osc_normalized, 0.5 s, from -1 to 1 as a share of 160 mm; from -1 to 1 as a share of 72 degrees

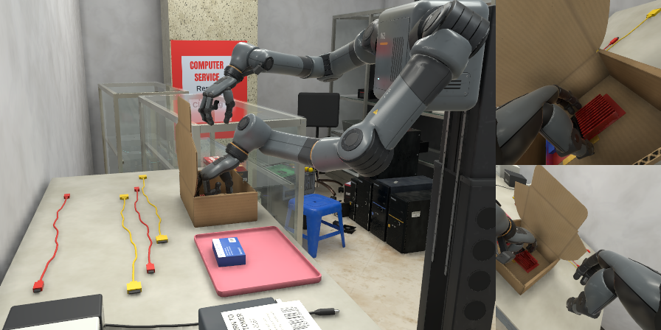R 570 -238 213, 0 1 -100, 91 42 0, 36, tips 17 21 124, 26 73 125, 6 72 125, -13 40 67. L 579 -17 22, 0 1 -100, -97 -25 0, 65, tips 17 -6 124, 27 -87 125, 6 -88 125, -13 -41 62. Base. Camera 528 1137 419, -3 -97 -25, -100 4 0

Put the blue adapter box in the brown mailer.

[0.000, 0.000, 0.000, 0.000, 0.000, 0.000, 0.27, 0.000, 0.000, 0.000, 0.000, 0.000, 0.000, 0.000, 0.000, 0.000, 0.000, 0.000, 0.000, -0.004, -0.002, 0.163, 0.000, 0.000, 0.000, -0.37, 0.000, 0.000, 0.000, 0.000, 0.000, 0.000, 0.000, 0.000, 0.000, 0.000, 0.002, 0.010, 0.000, 0.000, 0.000]
